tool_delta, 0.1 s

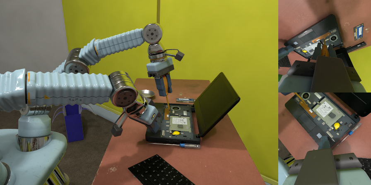R 45 375 628, 42 78 46, 74 -1 -67, 0. L 97 312 789, 22 97 -6, 72 -12 68, 25. Camera 415, 0 37 93, 100 1 0

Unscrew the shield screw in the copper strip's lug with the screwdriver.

R499500502500500500501 L500500505500501471475
